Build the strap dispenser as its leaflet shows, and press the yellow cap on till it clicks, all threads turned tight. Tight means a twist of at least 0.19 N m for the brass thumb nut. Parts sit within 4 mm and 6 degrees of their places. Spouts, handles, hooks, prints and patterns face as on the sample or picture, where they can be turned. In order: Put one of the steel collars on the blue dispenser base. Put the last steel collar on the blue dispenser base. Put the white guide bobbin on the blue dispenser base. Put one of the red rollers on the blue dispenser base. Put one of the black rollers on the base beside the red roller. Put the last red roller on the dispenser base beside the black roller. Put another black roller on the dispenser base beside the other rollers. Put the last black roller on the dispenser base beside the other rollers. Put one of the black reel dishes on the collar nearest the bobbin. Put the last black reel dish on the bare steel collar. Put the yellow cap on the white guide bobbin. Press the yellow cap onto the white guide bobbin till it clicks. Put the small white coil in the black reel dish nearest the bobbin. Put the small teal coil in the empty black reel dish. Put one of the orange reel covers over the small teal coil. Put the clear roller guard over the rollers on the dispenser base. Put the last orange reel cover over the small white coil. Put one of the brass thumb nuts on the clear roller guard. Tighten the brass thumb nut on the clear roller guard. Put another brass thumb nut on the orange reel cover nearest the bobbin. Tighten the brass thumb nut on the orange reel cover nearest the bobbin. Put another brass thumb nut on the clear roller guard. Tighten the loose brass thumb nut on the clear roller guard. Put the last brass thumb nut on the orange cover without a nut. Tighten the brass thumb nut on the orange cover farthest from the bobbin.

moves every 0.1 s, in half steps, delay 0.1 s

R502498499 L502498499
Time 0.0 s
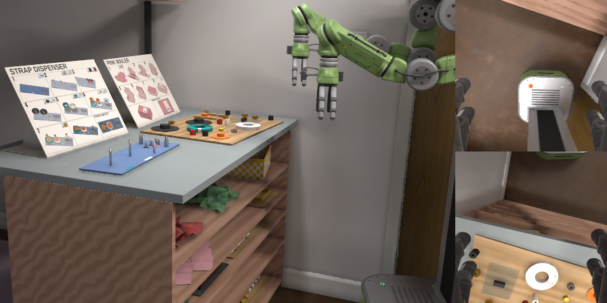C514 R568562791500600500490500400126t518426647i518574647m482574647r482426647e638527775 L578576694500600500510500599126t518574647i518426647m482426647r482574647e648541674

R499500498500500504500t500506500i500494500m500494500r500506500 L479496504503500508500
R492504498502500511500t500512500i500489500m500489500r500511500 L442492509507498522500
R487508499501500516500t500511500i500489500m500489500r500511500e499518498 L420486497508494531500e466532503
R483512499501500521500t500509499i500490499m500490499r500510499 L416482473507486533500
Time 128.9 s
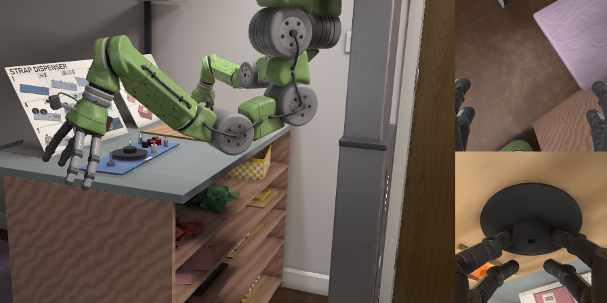C514 R466605813477588541412500452039t518473647i518528646m482521646r482479646e522550722 L416580517462591483444492582126t518574647i518426647m482426647r482574647e499566554

Rm500496500r500504500
Rm500495500r500504500
Rm500494500r500505500
Rm500495500r500505500
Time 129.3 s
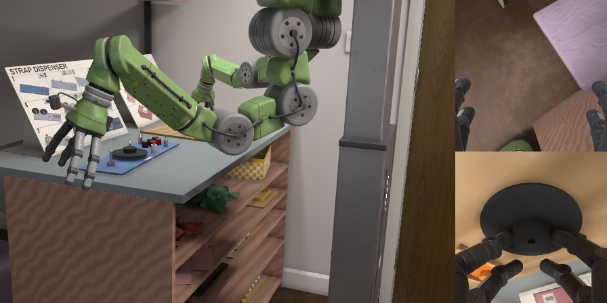C514 R466605813477588541412500452039t518473647i518528646m482516647r482483646e522550722 L416580517462591483444492582126t518574647i518426647m482426647r482574647e499566554

Rm500495500r500505500
Rm500495500r500505500
Rm500495500r500505500
Rm500495500r500505500
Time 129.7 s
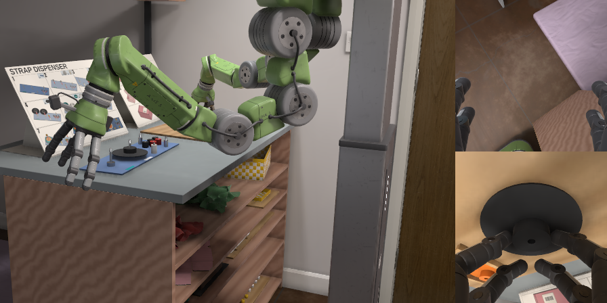C514 R466605813477588541412500452039t518473647i518528646m482510647r482489647e522550722 L416580517462591483444492582126t518574647i518426647m482426647r482574647e499566554

Rm500495500r500505500
Rt500503499i500497499m500496498r500503498
Rt500510497i500487497m500488493r500512494
Rt500516495i500479494m500480489r500519489
Rt500514496m500482490
Rt500508498i500488497m500489495r500511495
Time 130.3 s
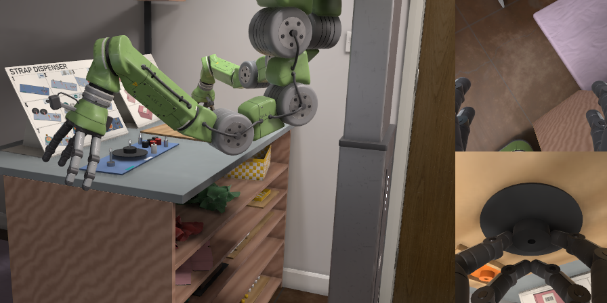C514 R466605813477588541412500452035t518475646i518526646m482505646r482493646e522550722 L416580517462591483444492582126t518574647i518426647m482426647r482574647e499566554

Rt500506498i500491498m500491496r500509496
hold
Rr500509496
hold
R501494497
R500482493500498500500
R496466483500496500500
R487464454500490500500
R477470422500484500500t500508498i500489497m500490495r500510495
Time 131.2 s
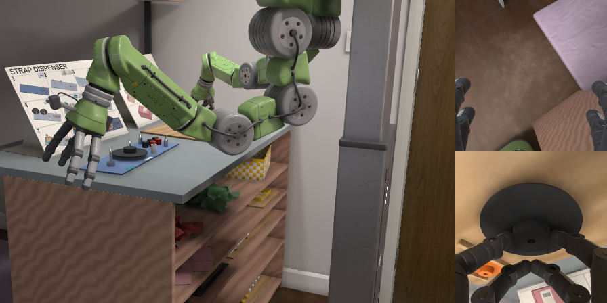C514 R465600810476588541414500450035t518475646i518526646m482505646r482493646e522553719 L416580517462591483444492582126t518574647i518426647m482426647r482574647e499566554

R472480404500482500500t500510498i500487497m500487494r500513494
R469486399500480500500t500511497i500484496m500485493r500515493
R468492397500478500500t500513496i500482495m500483491r500517492
R468492397498478501500t500514495i500479493m500481489r500519490
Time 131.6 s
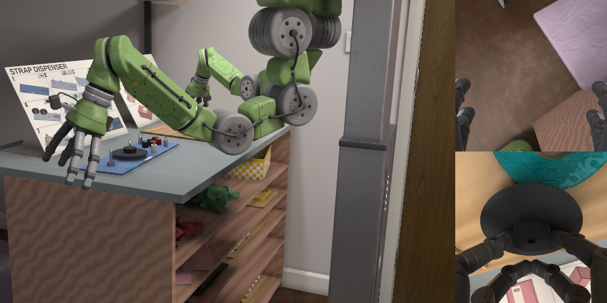C514 R458597790470588537422500438034t518476646i518526646m482505646r482494646e523564707 L416580517462591483444492582126t518574647i518426647m482426647r482574647e499566554

R468492397497478499500t500516494i500477492m500479488r500521488
R468492397499478498500r500521489
R469494399500478500500t500515495
R469492399498478501500
